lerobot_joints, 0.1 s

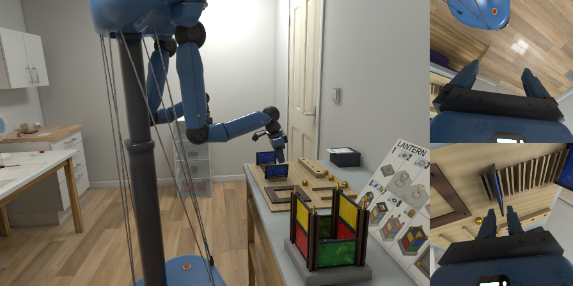R joints 4 -5 109 9 -86 17, 473 -210 114, 32 14 -94, 31 92 24, 26. L joints 9 -25 134 0 -109 -9, 271 244 148, 0 0 -100, 0 100 0, 94. Torso joints 833. Base. Camera -248 -1283 512, 34 91 -24, 93 -36 -5
{"right_j1.pos": 4.5, "right_j2.pos": -4.9, "right_j3.pos": 108.8, "right_j4.pos": 9.3, "right_j5.pos": -85.9, "right_j6.pos": 16.9, "right_grip.pos": 28, "left_j1.pos": 8.5, "left_j2.pos": -25.0, "left_j3.pos": 134.0, "left_j4.pos": 0.1, "left_j5.pos": -109.0, "left_j6.pos": -8.8, "left_grip.pos": 100, "t1.pos": 833.2, "forward.pos": 0.0, "left.pos": 0.0, "turn_left.pos": 0.0}

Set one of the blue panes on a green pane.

{"right_j1.pos": 4.5, "right_j2.pos": -4.9, "right_j3.pos": 108.3, "right_j4.pos": 9.4, "right_j5.pos": -85.4, "right_j6.pos": 16.6, "right_grip.pos": 28, "left_j1.pos": 8.5, "left_j2.pos": -25.0, "left_j3.pos": 134.1, "left_j4.pos": 0.1, "left_j5.pos": -109.0, "left_j6.pos": -8.7, "left_grip.pos": 100, "t1.pos": 833.1, "forward.pos": 0.1, "left.pos": 0.0, "turn_left.pos": 0.0}
